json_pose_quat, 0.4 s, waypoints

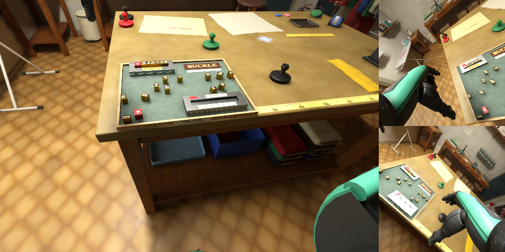R 414 -415 344, 0 0 -100, 100 0 0, 96, tips 15 -12 123, 21 106 124, 4 106 125, -13 107 122, -28 104 102. L 596 -7 270, 0 0 -100, -100 0 0, 72, tips 15 12 123, 15 -106 124, 6 -44 75, -10 -40 66, -21 -39 60. Base. Head -22 40. Camera 144 -29 385, 60 -29 -75, -37 -93 6
{"right": {"position": [0.414, -0.415, 0.344], "rotation": [0.001, 0.707, 0.707, -0.001], "gripper": 0.096, "thumb": [0.015, -0.012, 0.123], "index": [0.021, 0.106, 0.124], "middle": [0.004, 0.106, 0.125], "ring": [-0.013, 0.107, 0.122], "little": [-0.028, 0.104, 0.102]}, "left": {"position": [0.596, -0.007, 0.270], "rotation": [0.001, 0.708, -0.707, 0.001], "gripper": 0.072, "thumb": [0.015, 0.012, 0.123], "index": [0.015, -0.106, 0.124], "middle": [0.006, -0.044, 0.075], "ring": [-0.010, -0.040, 0.066], "little": [-0.021, -0.039, 0.060]}, "base": [0.000, 0.000, 0.000], "head": [-0.389, 0.703]}

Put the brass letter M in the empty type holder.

{"right": {"position": [0.416, -0.419, 0.342], "rotation": [0.000, 0.707, 0.707, 0.000]}, "left": {"position": [0.597, -0.011, 0.269], "rotation": [0.000, 0.708, -0.707, 0.000], "index": [0.016, -0.106, 0.124], "middle": [0.006, -0.043, 0.075]}, "base": [0.018, -0.032, -0.156]}
